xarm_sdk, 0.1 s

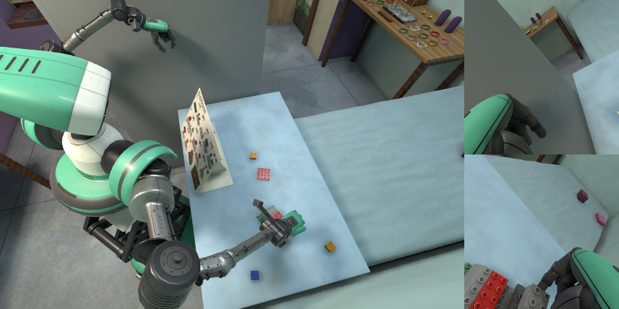R 222 -621 846, 1 -2 -100, 89 -46 1, 15, tips 16 26 124, 15 67 125, 7 45 63, -10 43 56, -22 42 51. L 559 146 1151, 11 -4 -99, -86 50 -11, 14, tips 15 -27 124, 15 -67 125, 7 -43 74, -10 -40 66, -21 -39 60. Base. Camera -54 -570 1697, 44 29 -85, 52 -85 -3
right.set_servo_cartesian([222.1, -620.8, 846.3, 179.2, 0.6, 62.7])
right.set_gripper_position(131)
right.move_thumb(15.9, 26.0, 124.0)
right.move_index(15.3, 66.5, 125.2)
right.move_middle(6.7, 45.0, 62.5)
right.move_ring(-9.9, 42.6, 55.8)
right.move_little(-21.7, 41.8, 51.1)
left.set_servo_cartesian([559.5, 145.6, 1150.9, -173.5, 1.0, -119.8])
left.set_gripper_position(121)
left.move_thumb(15.0, -26.6, 124.3)
left.move_index(15.1, -67.1, 125.1)
left.move_middle(6.5, -43.5, 73.7)
left.move_ring(-9.7, -40.3, 66.1)
left.move_little(-21.0, -38.9, 59.6)
base.move(0.0, 0.0, 0.0)

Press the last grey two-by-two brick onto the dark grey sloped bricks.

right.set_servo_cartesian([222.6, -620.3, 844.7, 179.2, 0.5, 63.2])
right.set_gripper_position(0)
right.move_thumb(18.2, 48.1, 117.0)
right.move_index(18.8, 43.7, 117.4)
right.move_middle(6.8, 45.0, 62.4)
right.move_ring(-10.0, 42.8, 55.5)
right.move_little(-21.1, 41.0, 51.8)
left.set_servo_cartesian([559.4, 145.9, 1151.0, -173.5, 1.0, -119.8])
left.set_gripper_position(120)
left.move_thumb(15.1, -26.5, 124.3)
left.move_index(15.0, -67.3, 125.1)
left.move_middle(6.5, -43.6, 73.9)
left.move_ring(-9.8, -40.6, 65.4)
left.move_little(-21.2, -39.3, 59.2)
base.move(0.0, 0.1, 0.0)
